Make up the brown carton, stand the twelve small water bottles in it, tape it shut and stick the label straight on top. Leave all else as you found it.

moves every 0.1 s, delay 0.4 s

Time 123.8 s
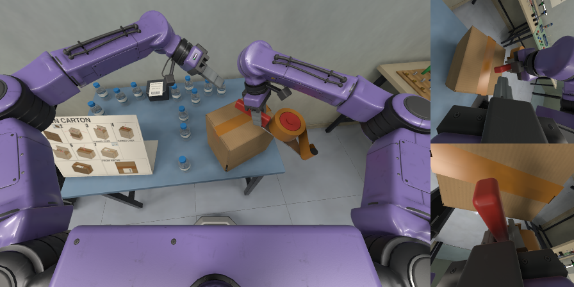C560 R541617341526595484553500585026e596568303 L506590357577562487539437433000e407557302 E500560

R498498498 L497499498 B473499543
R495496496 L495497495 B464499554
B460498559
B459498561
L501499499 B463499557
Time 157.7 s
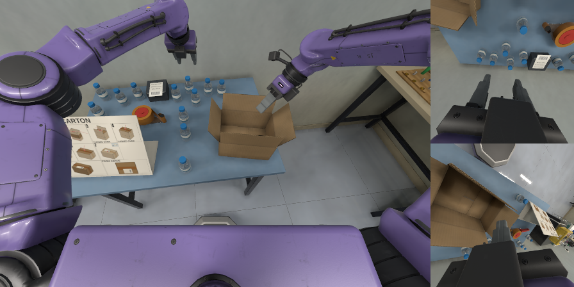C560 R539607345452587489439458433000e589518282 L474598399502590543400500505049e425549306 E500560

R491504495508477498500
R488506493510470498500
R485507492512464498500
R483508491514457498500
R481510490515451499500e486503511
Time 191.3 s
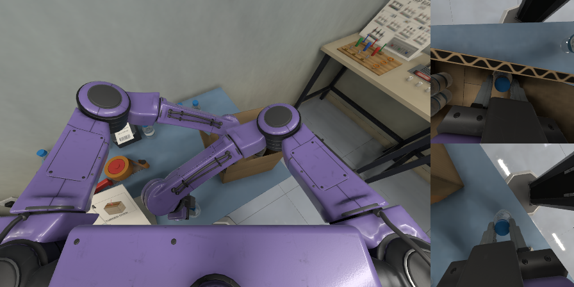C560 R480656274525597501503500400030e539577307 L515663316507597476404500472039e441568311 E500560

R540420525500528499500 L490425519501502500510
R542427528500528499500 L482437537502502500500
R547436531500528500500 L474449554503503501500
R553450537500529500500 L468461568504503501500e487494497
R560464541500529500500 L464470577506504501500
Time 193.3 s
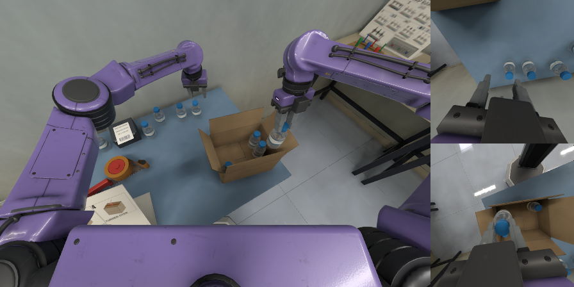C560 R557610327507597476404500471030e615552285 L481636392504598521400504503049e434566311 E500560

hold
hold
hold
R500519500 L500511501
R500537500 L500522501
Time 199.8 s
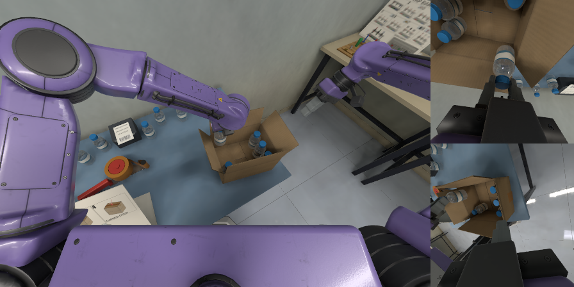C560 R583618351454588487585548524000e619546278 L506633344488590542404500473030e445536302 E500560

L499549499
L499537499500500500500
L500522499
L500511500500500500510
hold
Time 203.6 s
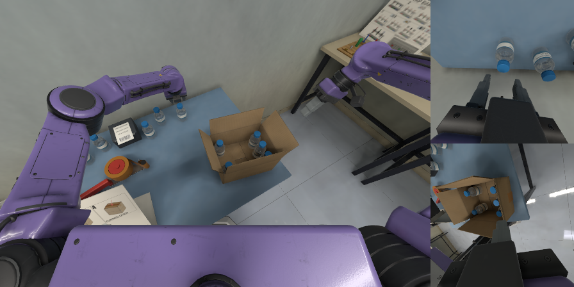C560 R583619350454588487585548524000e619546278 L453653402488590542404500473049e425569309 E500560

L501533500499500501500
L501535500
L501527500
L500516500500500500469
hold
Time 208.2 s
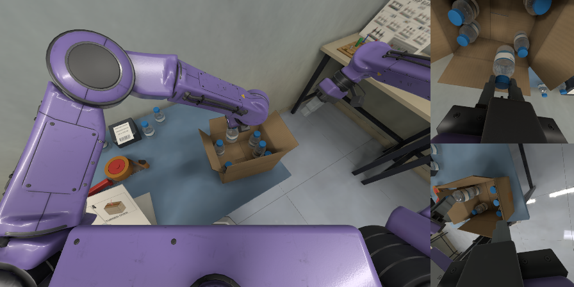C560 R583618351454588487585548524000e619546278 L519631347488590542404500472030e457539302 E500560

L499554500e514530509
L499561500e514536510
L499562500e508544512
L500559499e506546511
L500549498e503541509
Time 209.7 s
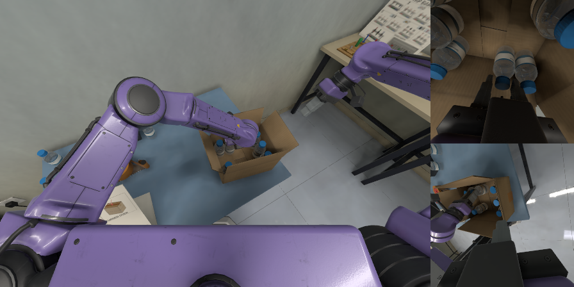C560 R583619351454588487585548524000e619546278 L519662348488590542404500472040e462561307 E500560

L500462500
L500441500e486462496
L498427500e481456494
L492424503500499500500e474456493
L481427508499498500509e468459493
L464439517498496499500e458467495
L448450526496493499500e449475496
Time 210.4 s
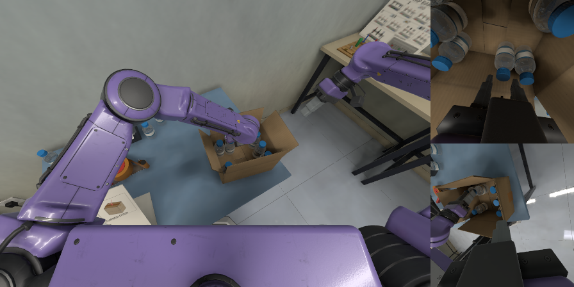C560 R583619351454588487585548524000e619546278 L519655348488590542404500472040e460555306 E500560

L435462532495492498500e443484497
L427470536495491498500e441491496
L423478537495491498500e442496495
L422483538495490498500e446502495
L421489538495490498500e450507495
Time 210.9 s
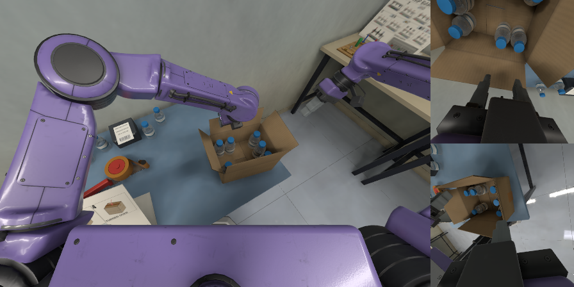C560 R583619351454588487584548524000e618546278 L511630352488591541405501470049e447541305 E500560

L421494539495490498500e454511495
L421500539495490498500e459515495
L422505539496491498500
L424514537496491498500
L428523535496491497500
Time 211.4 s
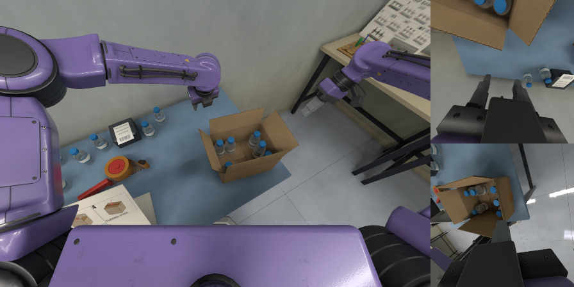C560 R583618351454588487585548524000e619546278 L485621365486593533409501459049e427539303 E500560

L432535533496490497500
L436545531496490497500
L440554529496490498500e497545511
L442560528496491498500
L443564527496491498500
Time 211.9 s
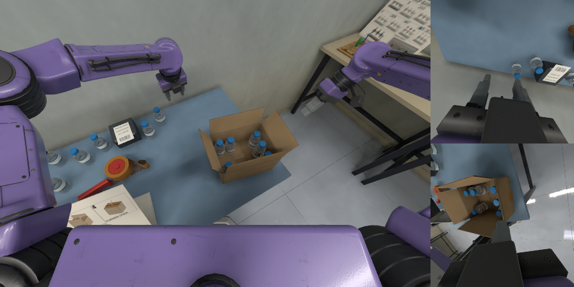C560 R583618351454588487585548524000e619546278 L456623379486596526415501448049e414546302 E500560

L447562526496491498500
L460547519
L477529511
hold
hold
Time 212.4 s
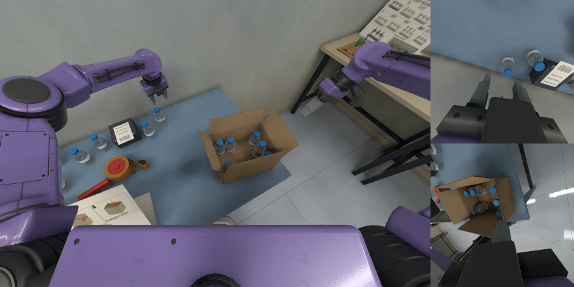C560 R583618351454588487585548524000e619546278 L434642390487597518422501438049e413562306 E500560

hold
hold
L500511501
L500522501
L501532500500499500500
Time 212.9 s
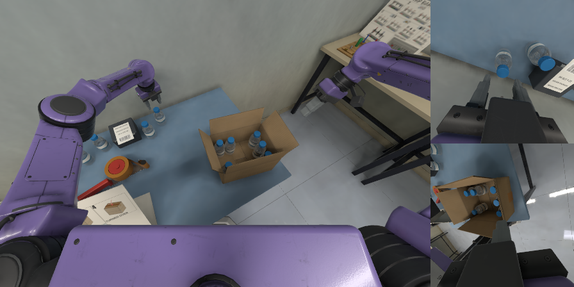C560 R583619351454588487585548524000e619546278 L424654395487598515425500434049e418573308 E500560

L501534500
L501526500
L500516500500500500469
hold
hold
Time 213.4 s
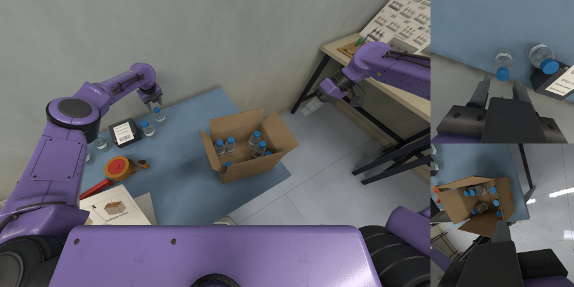C560 R583618351454588487585548524000e619546278 L424658395487598515425500434049e420576308 E500560

hold
L500502499500500500500
hold
L500500500
L500494500
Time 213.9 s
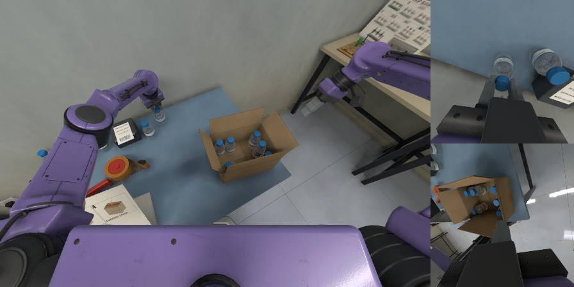C560 R583618351454588487585548524000e619546278 L424665395487598515426500433030e424581309 E500560

L501483499
L504463497500501500500
L510443492500502500500e471457494
L519429485500504500500e468446490
L528423478500506500500e469443486
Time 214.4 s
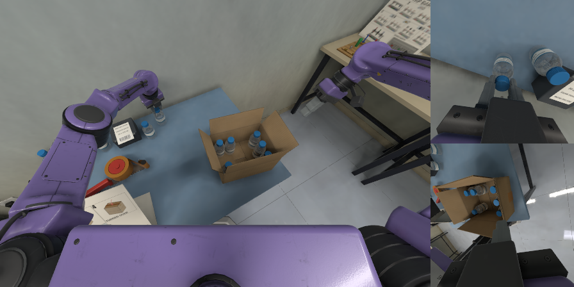C560 R583618351454588487585548524000e619546278 L424665395487598515426500433030e423581309 E500560

L535421474500508500500e474444484
L538421471500509500500
L540422470499509500500
L540423469499509500500
L542428467499508500500
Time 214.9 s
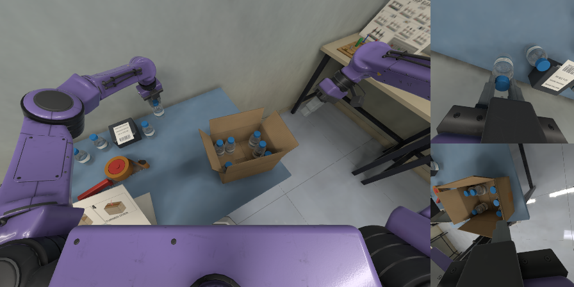C560 R583618351454588487585548524000e619546278 L428647392487598516424500435030e414566306 E500560

L545434465500508500500
L550446461500508500500e502467486
L556457458500509500500
L562472453499509500500
L567483450499509500500
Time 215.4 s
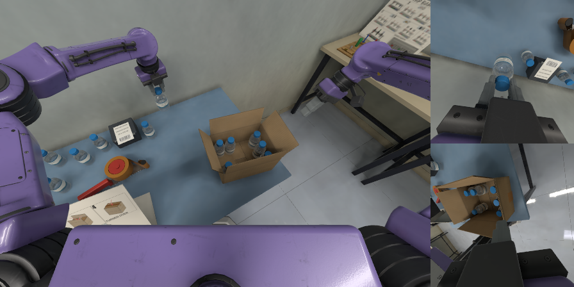C560 R583618351454588487585548524000e619546278 L442619382489598517417500444030e409548300 E500560

L571491447499509500500e520480498
L573496445500509500500e525482500
L573498444500509500500e529484501
L573499444500509500500
L573500444500509500500
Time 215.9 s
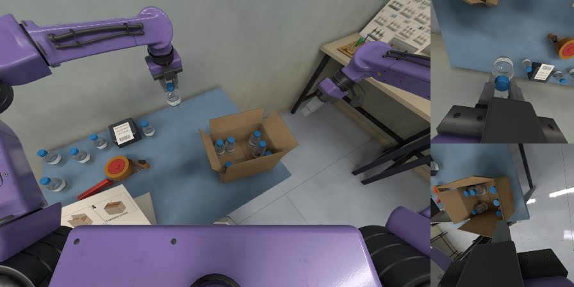C560 R583618351454588487585548524000e619546278 L463603367491598518411500453030e411536296 E500560

L572501445500508500500
L567508449500508499500e543491503
L558518455499507499500e541498506
L543537467e533510511
L527556479e528519515
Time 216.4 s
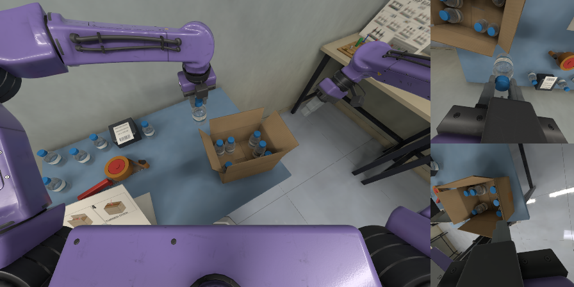C560 R583618351454588487585548524000e619546278 L489602347492598519407500464030e422530296 E500560

L513573489500502500500e523529519
L505578496500501500500e519533520
L501562498
L500538499
hold
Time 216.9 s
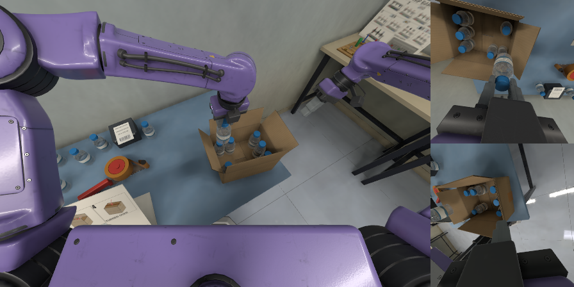C560 R583619351454588487585548524000e618546278 L509611332494598519404500471030e436529299 E500560

hold
L499502499
hold
L499503500
L499518500
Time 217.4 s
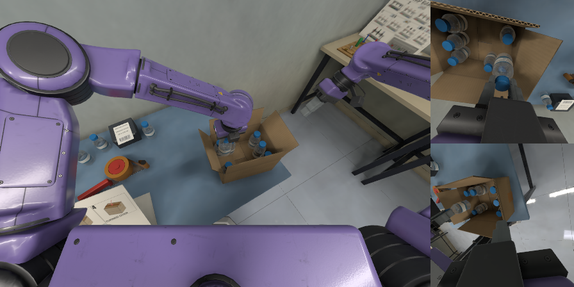C560 R583619350454588487585548524000e619546278 L511632330494598519404500472030e442538303 E500560

L499537500
L499553500e512529511
L499561500
L499562500
L499560499
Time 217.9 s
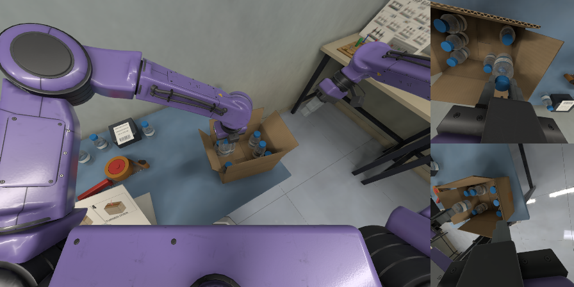C560 R583619351454588487585548524000e619546278 L511633330494598519404500472030e442539304 E500560

L500549499
L500537499e508523505
L500522499e504515503
L500512499500500500510
hold
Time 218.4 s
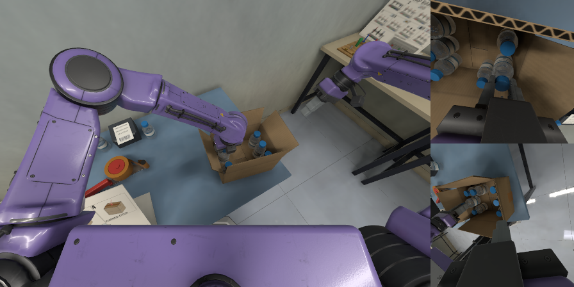C560 R583618350454588487585548524000e619546278 L511654330494598519404499472030e447550307 E500560

L500503500
hold
hold
hold
hold
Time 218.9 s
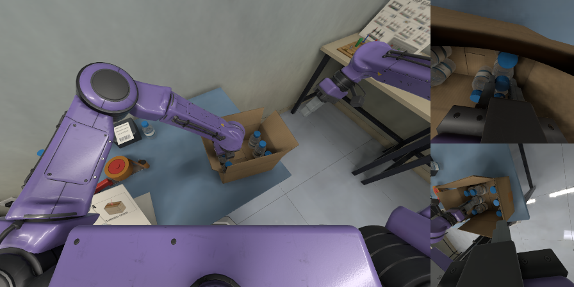C560 R583618351454588487585548524000e619546278 L511663330494598519404500472030e450556309 E500560

hold
L499496500
L499481499
L500461499
L499439500e483463492
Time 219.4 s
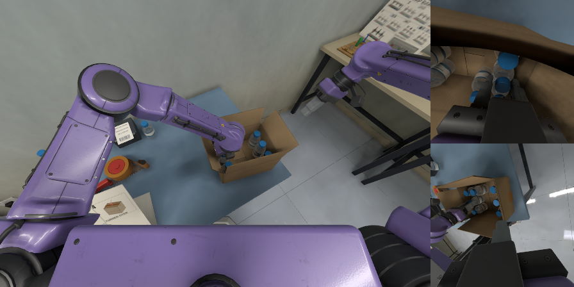C560 R583618351454588487585548524000e619546278 L511663330494598519404500472040e450556309 E500560

L498426500e478458489
L490426504e470461488
L478435509500500500509
L459454517
L441472524
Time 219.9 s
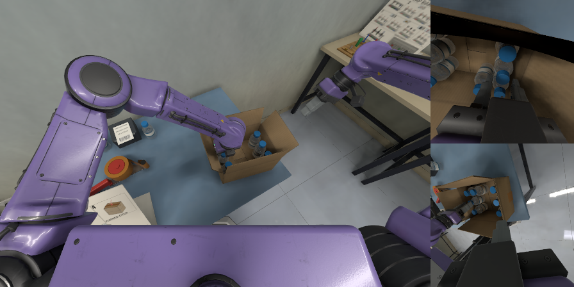C560 R583618351454588487584548524000e619546278 L511655330494598519404500472040e448550308 E500560

L426486531e435497489
L418494534e431505487
L416498535e432511485
L416500535
L417501535
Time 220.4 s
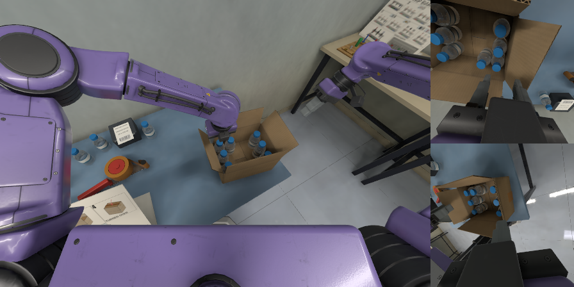C560 R583619351454588487584548524000e618546278 L502633334495598520404500472049e434539304 E500560

L417501535
L417504535e452518478
L418508534e457520479
L419517533e464525483
L422525532e471527487
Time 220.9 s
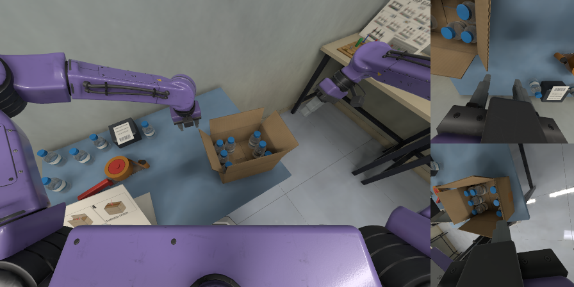C560 R583618351454588487585548524000e619546278 L472632347495598519404500472049e410541298 E500560

L425535531
L427542530
L428547530
L432548528
L449537521
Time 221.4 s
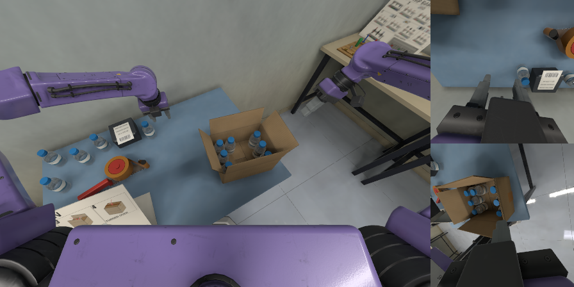C560 R583618351454588487585548524000e619546278 L442635360495598519404500472049e394549291 E500560

hold
L487509506
hold
hold
hold
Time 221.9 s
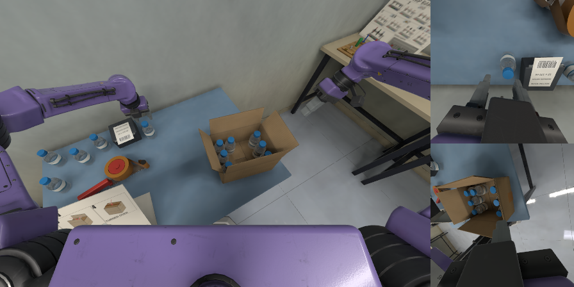C560 R583618351454588487585548524000e619546278 L417652370495598518404500472049e390560291 E500560

L501511500
L501522500e503511504
L502531500e506517508
L502534500
L501526500500501500500
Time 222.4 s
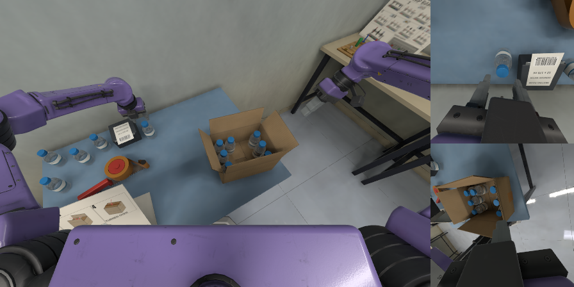C560 R583618351454588487585548524000e619546278 L413654372494598519404500472049e390561291 E500560

L501516500500501500469
hold
L500502500
hold
hold
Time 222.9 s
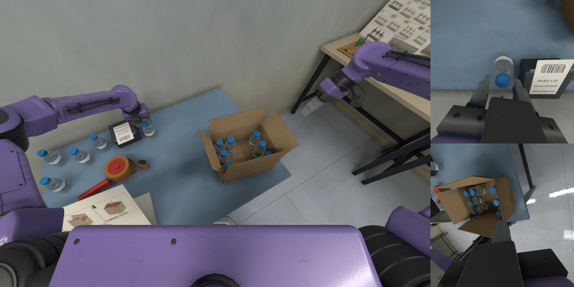C560 R583618351454588487585548524000e619546278 L414663372494598519404500472049e392566293 E500560

hold
L500500500
L500493500
L501481500
L506461498
L515441495e490473487
L527428490
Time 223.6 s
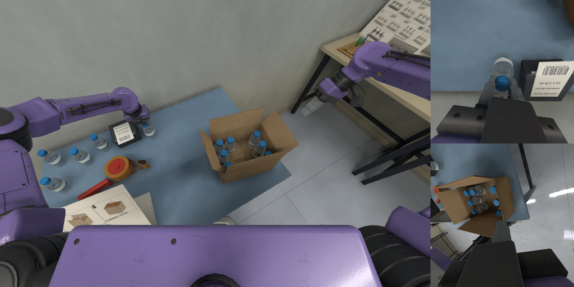C560 R583618351454588487585548524000e619546278 L414665372494598519404500473030e392567294 E500560

L537422486
L545420484
L549421483
L550421482e508462492
L551422481
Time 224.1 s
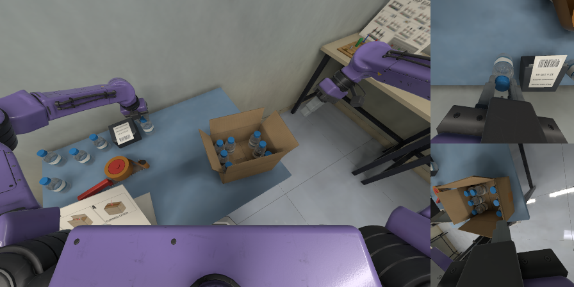C560 R583618351454588487585548524000e619546278 L417651371494598519404500473030e390560291 E500560

L554428480
L558435479
L565448476
L571461475500500500500e533470507
L578475472e539474512
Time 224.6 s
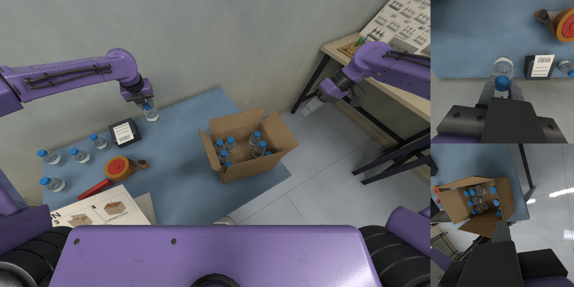C560 R583618351454588487585548524000e619546278 L434623365494598519404500473030e391546287 E500560

L584486470e545478515
L587493469
L588497468
L589499468
L589499468e565488512
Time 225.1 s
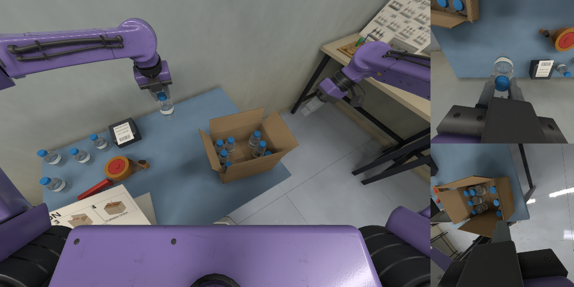C560 R583618351454588487585548524000e619546278 L457604357494598519404500473030e402534288 E500560

L589499468e568492510
L588501468e569497507
L583506470e568501505
L575515473
L557534480
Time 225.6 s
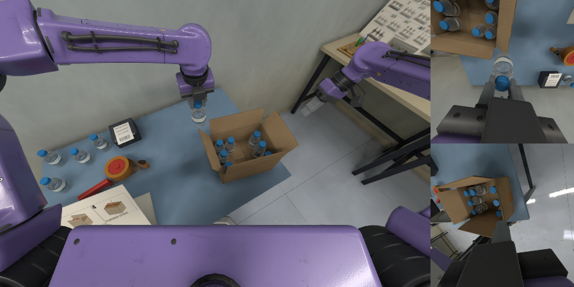C560 R583619351454588487585548524000e619546278 L492603345494598519404500472030e427526295 E500560

L537555486
L519574493e528532516
L507580498
L502564499
L500540500
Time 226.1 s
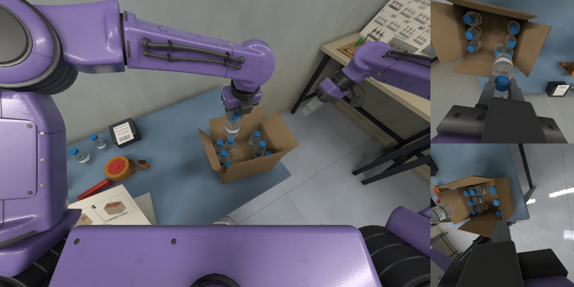C560 R583618351454588487585548524000e618546278 L520608335494598519404499472030e450529297 E500560

hold
hold
hold
hold
hold
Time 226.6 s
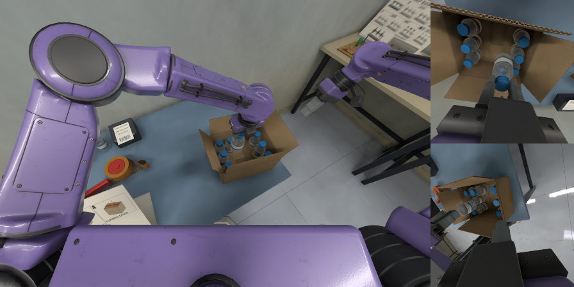C560 R583618350454588487585548524000e619546277 L524630333494598519404500473030e456537301 E500560

hold
L499518500
L499536500
L499554500
L500561500e515535510
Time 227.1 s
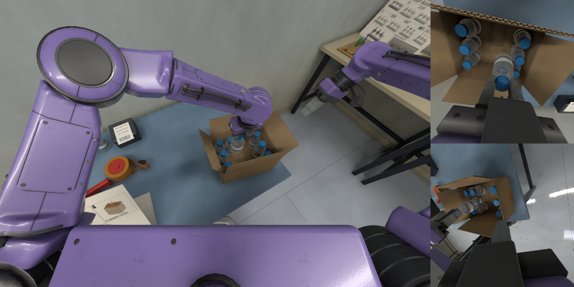C560 R583618351454588487585548524000e619546278 L524632334495598519404500473030e456538301 E500560

L500562500
L500560499
L499549499
L499537498e506527505
L500522499e501519504
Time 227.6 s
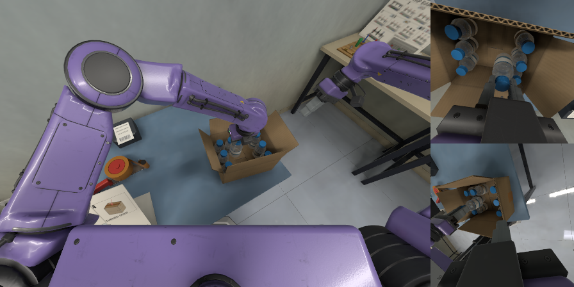C560 R583618351454588487585548524000e619546278 L524644334494598519404500473030e459544303 E500560

L499512499500499500510
hold
hold
L500500500500500500500
hold
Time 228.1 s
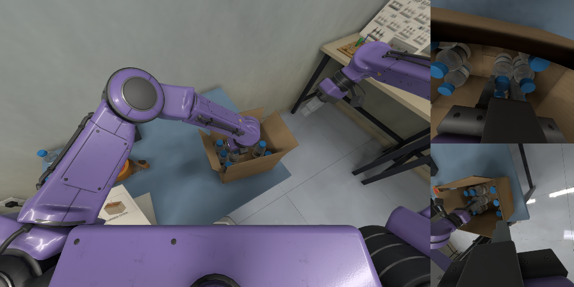C560 R583618351454588487585548524000e619546278 L524662334495598519404500473030e463557306 E500560

L500500500
L500497500
L500481500
L500460500
L500437500
L500421499e478455492
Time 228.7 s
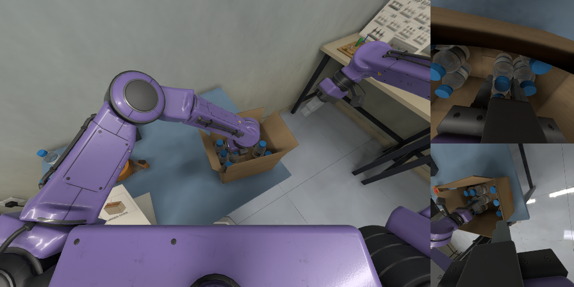C560 R583618351454588487585548524000e619546278 L524663334494598519404500472040e463557306 E500560

L499411499
L496410499500500500509
L479423501
L460443504
L438465506e439476492
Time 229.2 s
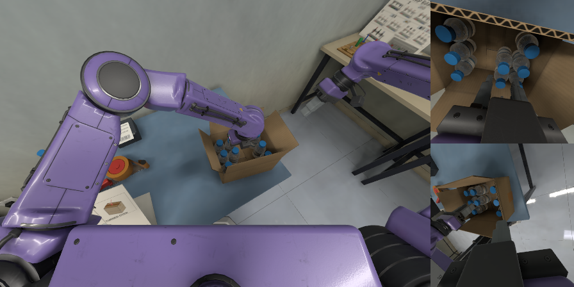C560 R583618351454588487584548524000e619546278 L524646334495598519404500472040e459548305 E500560

L423481508e430484492
L413492509e423492490
L408497510e421496486
L406500510e420501481
L405500509499500501500e420506475
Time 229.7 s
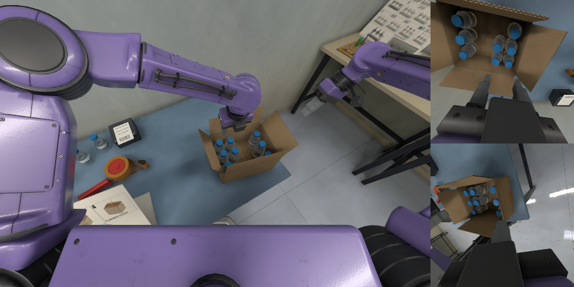C560 R583619351454588487584548524000e618546278 L512622335495598520404501472049e445533300 E500560

L404501509
L403502509
L403502510
L403502509e433524457
L404501509e438529455
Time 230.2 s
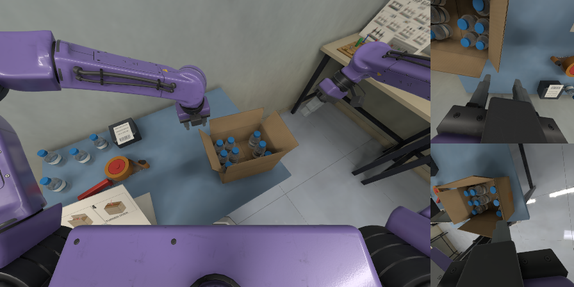C560 R583619351454588487584548524000e619546278 L480620339495598520404501472049e417531295 E500560

L404501509e443533454
L404503509e451535454
L405505509e458536456
L406510509e466537460
L408516509
